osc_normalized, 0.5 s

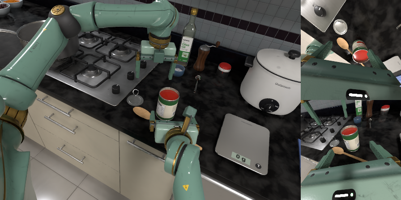R 564 213 1006, 30 89 -34, 95 -31 1, 110. L 555 379 1052, -1 -1 -100, 97 -24 -1, 109. Camera 331 -151 1455, 29 68 -68, 95 -30 10

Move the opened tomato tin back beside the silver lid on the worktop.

[0.000, 0.000, 0.000, 0.000, 0.000, 0.000, -1.00, 0.241, -0.348, -0.021, 0.000, 0.000, 0.000, -1.00]
